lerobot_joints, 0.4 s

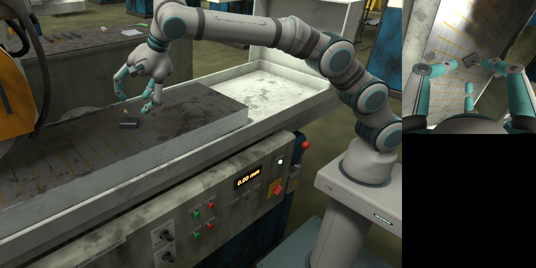R joints 28 39 -2 45 -12 77 62, 637 -470 1202, 23 -35 -91, -3 -94 35, 66, tips 0 -42 179, 37 21 179, -37 21 179. Camera 998 258 1584, -54 -65 -54, -77 64 0
{"j1.pos": 28.2, "j2.pos": 39.2, "j3.pos": -2.2, "j4.pos": 44.6, "j5.pos": -11.7, "j6.pos": 77.0, "j7.pos": 61.9, "grip.pos": 36, "thumb_x.pos": 0.0, "thumb_y.pos": -41.7, "thumb_z.pos": 179.1, "index_x.pos": 37.4, "index_y.pos": 21.5, "index_z.pos": 178.7, "middle_x.pos": -37.3, "middle_y.pos": 21.3, "middle_z.pos": 179.0}

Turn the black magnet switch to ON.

{"j1.pos": 19.6, "j2.pos": 39.3, "j3.pos": -1.9, "j4.pos": 45.6, "j5.pos": -21.3, "j6.pos": 85.4, "j7.pos": 56.8, "grip.pos": 28, "thumb_x.pos": 0.0, "thumb_y.pos": -34.8, "thumb_z.pos": 177.0, "index_x.pos": 30.8, "index_y.pos": 17.4, "index_z.pos": 176.7, "middle_x.pos": -30.2, "middle_y.pos": 17.1, "middle_z.pos": 177.0}
